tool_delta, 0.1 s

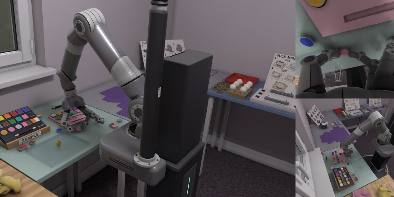R -299 742 1317, 24 95 -21, 83 -9 55, 20, tips 0 -24 158, 30 121 160, 0 20 161, -30 119 162. Base. Camera 756, 3 39 92, 100 -7 0

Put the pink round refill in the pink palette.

R500500498500500500497t500501499i500499500m500497499r500500500 B500500500
